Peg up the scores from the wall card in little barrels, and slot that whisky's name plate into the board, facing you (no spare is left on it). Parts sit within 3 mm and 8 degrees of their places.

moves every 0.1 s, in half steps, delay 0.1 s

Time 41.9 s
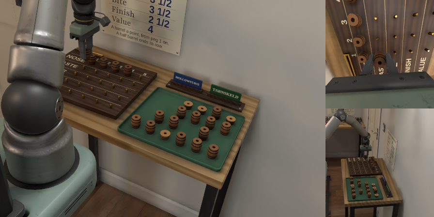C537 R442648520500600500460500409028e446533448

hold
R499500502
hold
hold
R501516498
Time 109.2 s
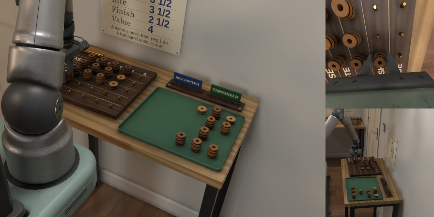C537 R430659498500600500460500408040e445529444

hold
R500494500
R500482500
R503468500
R504456498
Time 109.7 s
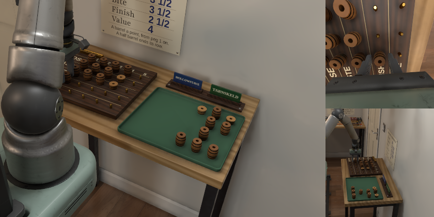C537 R430658498500600500460500408040e445528443

R518456486500500500506
R543468470
R567482456
R580492446
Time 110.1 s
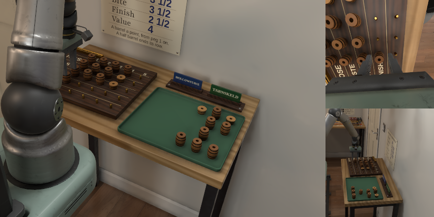C537 R435649494500600500460500408040e447523435

R585496442
R587498441
R588500439
R589500440
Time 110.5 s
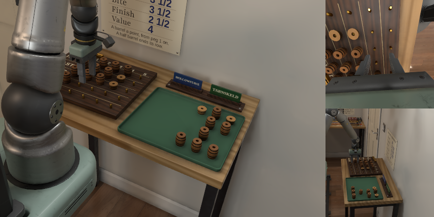C537 R451648484500600500460500408046e454519425

R589500440
R588500439
R588500439
R588500442
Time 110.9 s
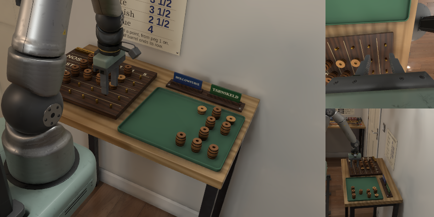C537 R471648471500600500460500408046e460516417

R588502442
R588500439
R588500439
R588500442
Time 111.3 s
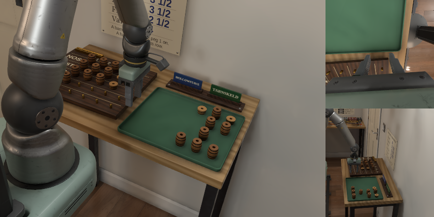C537 R493648456500600500460500408046e465516411

R588502442
R588508439
R584514444
R578522449
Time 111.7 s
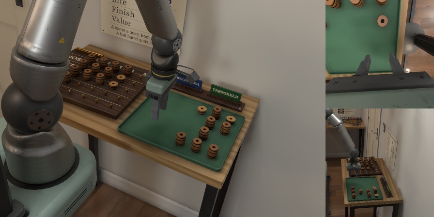C537 R512649443500600500460500408046e473517406

R560524458
R541524471
R522518484
hold
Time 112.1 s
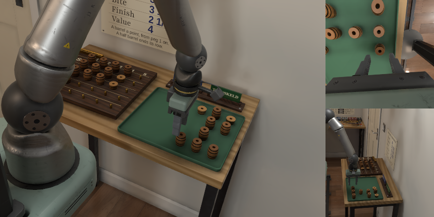C537 R525653434500600500460500408046e483520405

hold
R500500500
hold
R500508500
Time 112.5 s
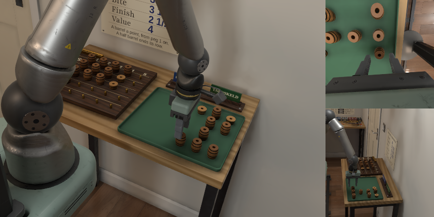C537 R527655433500600500460500408046e484521405

R500524500e514512518
R502536501e523518523
R500536503
R500528500
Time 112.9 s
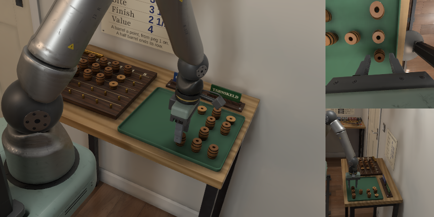C537 R527658433500600500460500408046e487523408

R498518499
R500508500
hold
hold
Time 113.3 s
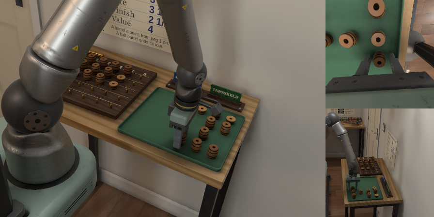C537 R527664433500600500460500408046e490525410

hold
R500500500500502500460
R500500500500502500460
R500500500500500500460
R500500500500500500490
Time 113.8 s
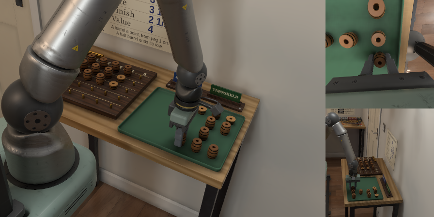C537 R527664433500600500459500409029e490526410

R500492500500500500490
R500476500500500500490
R496458502
R492442504
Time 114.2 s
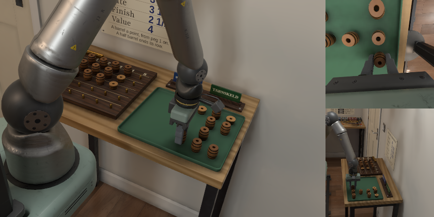C537 R527660433500600500459500409028e489524409

R478438516
R455444531
R436458546
R424474555
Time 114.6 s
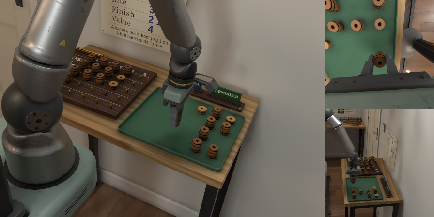C537 R522649436500600500459500409028e477518405

R416488559
R414496562
R414500562
R415500561
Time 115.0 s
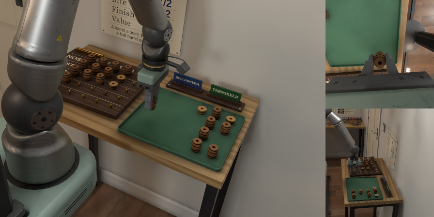C537 R504645449500600500459500409028e467515407

R415500561
R415500561
R415500561
R415500561
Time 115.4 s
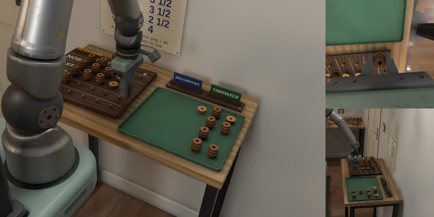C537 R482645464500600500459500409028e462515412

R414500562
R414500562
R415502561
R415504561
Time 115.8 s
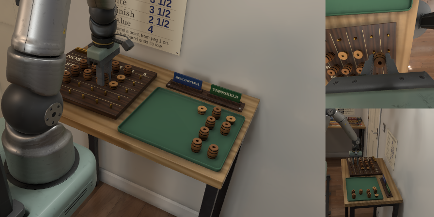C537 R463645478500600500459500409028e457517419

R419508559
R427510552
R442512541
R461512528
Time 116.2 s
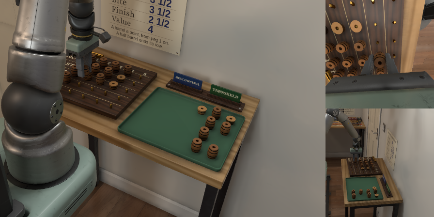C537 R448647489500600500459500409028e453520429

R478508516
R492502507
R499500502
hold
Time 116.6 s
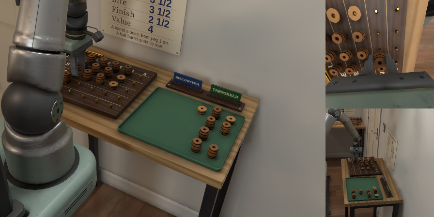C537 R442648493500600500459500409028e451522433

hold
R501516498
R501532498
R500534500
R500528500
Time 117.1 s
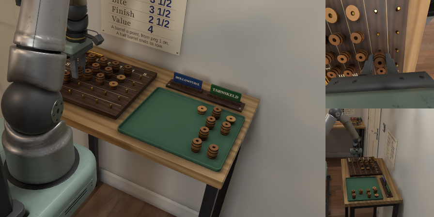C537 R442652493500600500459500409028e451524435

R500526500
R500522500
R500518500
R500514500
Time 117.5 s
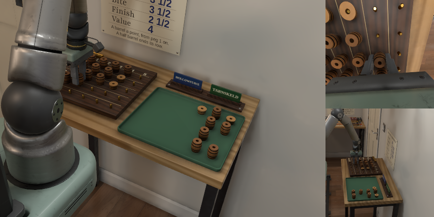C537 R442658492500600500459500409028e452526439

hold
R500502500
hold
hold
R500500500499500502512
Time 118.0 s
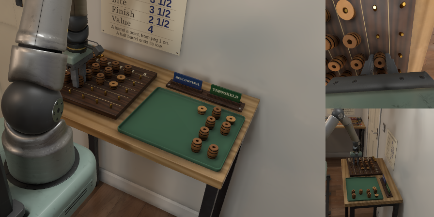C537 R442659492500600500459500409028e451527441

hold
hold
hold
R500498500
R500488500
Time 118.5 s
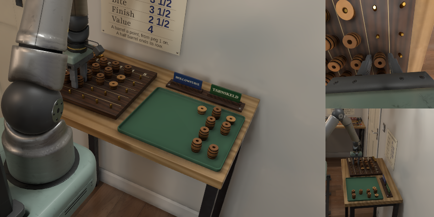C537 R442659492499600500459499409040e452527441

R500474500
R503460500
R511454499500500500506
R538462494
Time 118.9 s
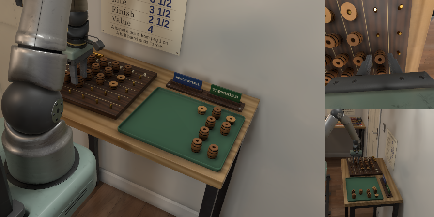C537 R442654492500600500459500409040e452525437

R567476489
R591488484
R602494480
R606498478
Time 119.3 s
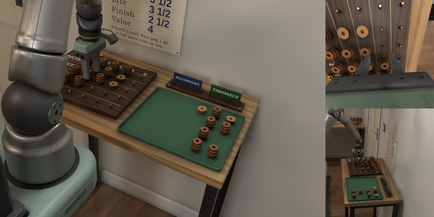C537 R453648491500600500459500409046e457522431

R607500479
R606500481
R606500481
R607502479
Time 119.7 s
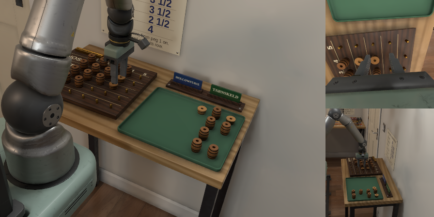C537 R476648486499600500459499409046e467522427

R607502479e536510493
R607500479
R606500481
R607500479
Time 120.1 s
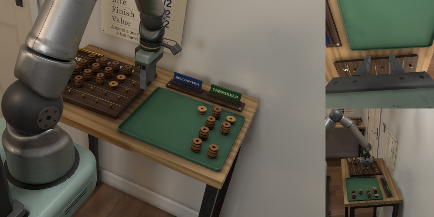C537 R500648482499600500459499409046e476524425

R607500479
R606506481
R604512480
R596518481
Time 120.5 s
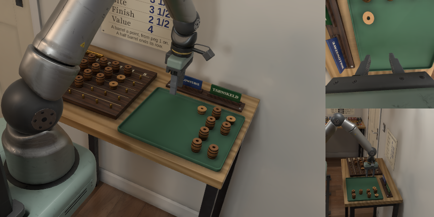C537 R526648477499600499459499409046e487529423

R583522484
R561526489
R538522494
R518512496
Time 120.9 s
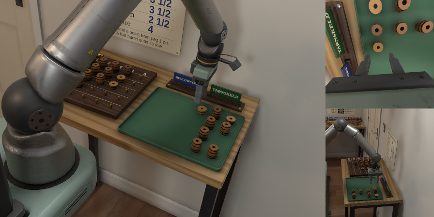C537 R545653474499600499459499409046e498536423

R506504499
hold
hold
R500520500
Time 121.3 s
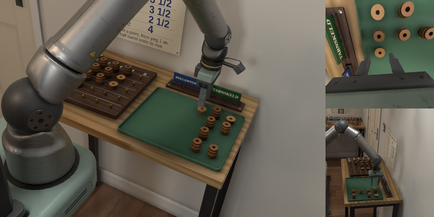C537 R547655473499600500459499409046e499538424

R500538500501498498500
R500544500
R498538499500500500500
R500524500
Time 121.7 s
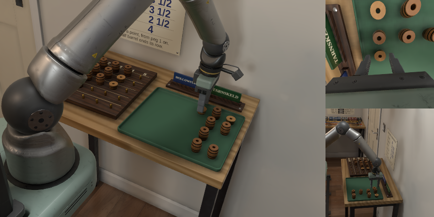C537 R547661473500600500460500408046e502541425

R500512500
R500504500
hold
hold
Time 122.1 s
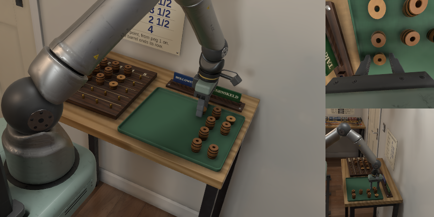C537 R547665473500600500460500408046e503543427

hold
R500500500500500500460
R500500500500500500460
R500500500500500500466
hold
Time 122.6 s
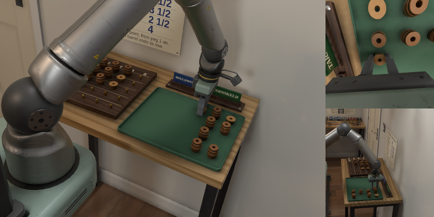C537 R547665473500600500460500408029e503543427

R500490500
R500476500
R497458500
R492444501
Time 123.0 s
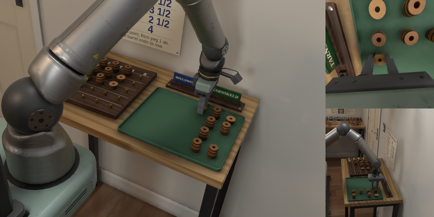C537 R547662473500600500460500408028e502541426

R472440504
R445444508
R421456514
R404474516
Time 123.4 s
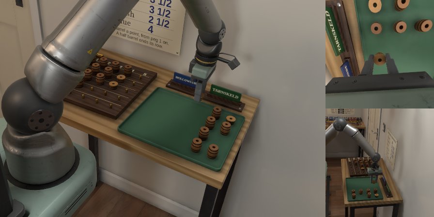C537 R541650474500600500460500409028e494533422

R397488516
R394496516
R394500516
R394500516
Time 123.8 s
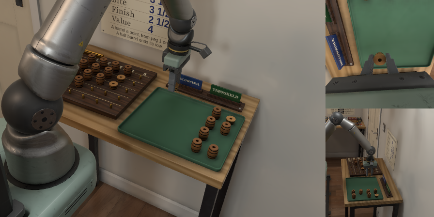C537 R518646478500600500460500408028e482526422

R394500516
R394500516
R395500517
R397500516
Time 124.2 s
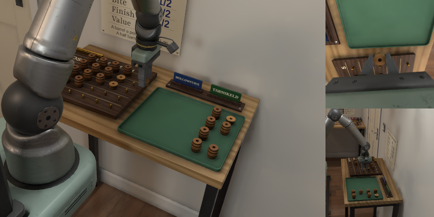C537 R495646481500600500460500408028e472522423

R394500516
R394504516
R399508515
R411510514
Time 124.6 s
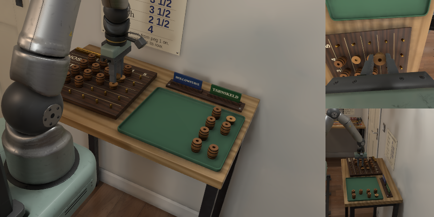C537 R471647485500600500460500408028e462520425

R429512510
R451512508
R471508505
hold
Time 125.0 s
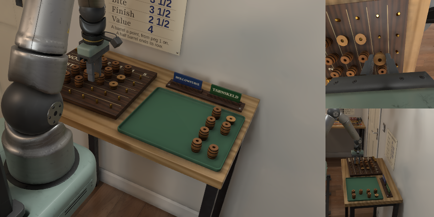C537 R455649487500600500460500409028e457521429

hold
hold
R500516500
R500532500
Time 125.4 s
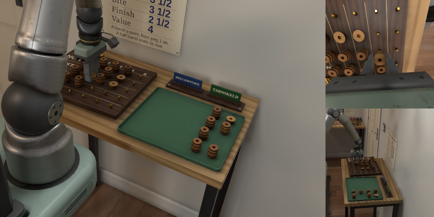C537 R454650487500600500460500408028e457521430

R502536501
R501530498
R501524498
R500522500
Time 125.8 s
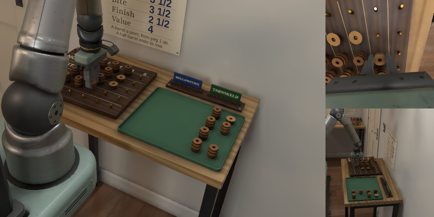C537 R454656487500600500460500408028e458524435

R499518502
R500514500
hold
hold
